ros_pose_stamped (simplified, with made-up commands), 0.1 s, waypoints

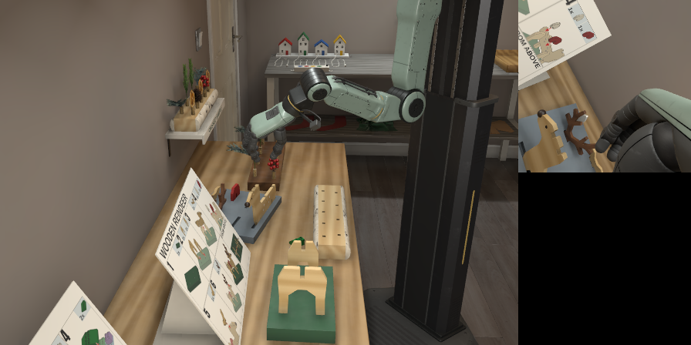R 506 -127 237, -14 -34 -93, 91 -42 2, 28, tips 19 32 149, 27 80 150, 6 80 150, -16 80 145. Base. Camera 1293 1110 834, -48 -78 -41, -85 53 -2
pose: {position: {x: 0.5061, y: -0.1272, z: 0.2374}, orientation: {x: 0.829, y: 0.526, z: -0.154, w: 0.110}}
gripper: {position: 0.0282}
thumb: {thumb_x: 0.0190, thumb_y: 0.0325, thumb_z: 0.1490}
index: {index_x: 0.0272, index_y: 0.0797, index_z: 0.1501}
middle: {middle_x: 0.0055, middle_y: 0.0798, middle_z: 0.1498}
ring: {ring_x: -0.0165, ring_y: 0.0801, ring_z: 0.1452}
base: {forward: 0.0000, left: 0.0000, turn_left: 0.000}

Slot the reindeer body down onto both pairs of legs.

pose: {position: {x: 0.4967, y: -0.1574, z: 0.1953}, orientation: {x: 0.885, y: 0.429, z: -0.158, w: 0.086}}
thumb: {thumb_x: 0.0192, thumb_y: 0.0324, thumb_z: 0.1490}
middle: {middle_x: 0.0055, middle_y: 0.0799, middle_z: 0.1498}
ring: {ring_x: -0.0164, ring_y: 0.0801, ring_z: 0.1451}
base: {forward: 0.0001, left: 0.0000, turn_left: 0.000}
